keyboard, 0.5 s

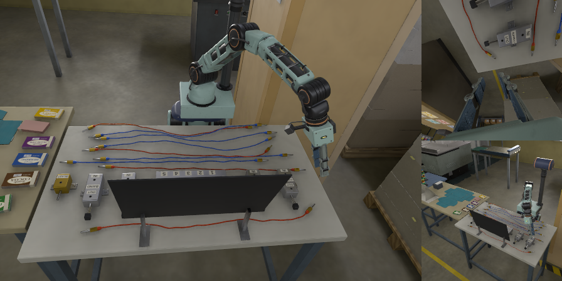R 431 666 628, 37 92 -15, -7 18 98, 40. Base. Camera 1809, 6 68 73, 100 -9 0

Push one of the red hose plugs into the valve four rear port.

> d19 f77 s21 i7 q5 l3
